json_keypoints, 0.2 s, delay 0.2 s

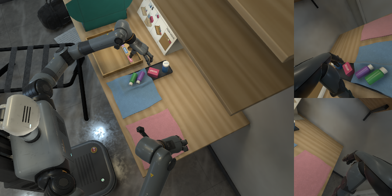R 536 -218 263, 0 0 -100, 100 0 0, 96, tips 17 -13 122, 29 106 123, 6 107 125, -18 107 121. L 616 334 125, 0 -1 -100, -76 66 0, 96, tips 17 13 122, 29 -105 123, 6 -105 124, -13 -40 67. Base. Camera 352 -384 1207, 17 39 -90, 93 -37 2
{"right": {"points": [535.7, -217.6, 383.0, 477.7, -217.6, 263.1, 593.7, -217.6, 263.0], "thumb": [16.8, -12.7, 121.9], "index": [29.1, 106.0, 123.5], "middle": [5.6, 107.0, 124.6], "ring": [-18.0, 106.8, 121.1]}, "left": {"points": [615.6, 334.5, 245.0, 571.9, 371.8, 124.7, 659.6, 295.8, 125.3], "thumb": [16.7, 12.8, 121.8], "index": [29.0, -105.5, 123.2], "middle": [5.6, -104.8, 124.5], "ring": [-13.1, -40.2, 66.8]}, "base": [0.0, 0.0, 0.000]}

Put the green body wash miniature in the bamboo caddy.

{"left": {"points": [595.3, 315.6, 239.8, 567.7, 354.9, 120.2, 638.6, 293.4, 120.5], "thumb": [16.7, -1.2, 123.7], "index": [27.1, -88.0, 124.8], "middle": [5.6, -90.5, 124.6], "ring": [-13.1, -40.2, 66.9]}}
